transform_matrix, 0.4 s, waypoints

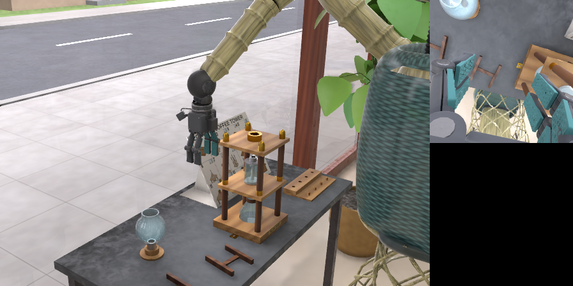R 656 120 330, -1 -1 -100, -7 -100 1, 78. Base. Camera -118 1305 919, 49 -79 -36, -85 -53 1
matrix: 0.998 -0.069 -0.012 0.656 -0.070 -0.998 -0.011 0.120 -0.011 0.012 -1.000 0.330; gripper: 0.078
base: 0.000 0.000 0.000

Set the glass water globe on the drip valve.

matrix: 0.998 -0.070 -0.004 0.727 -0.070 -0.998 -0.005 0.213 -0.004 0.006 -1.000 0.247
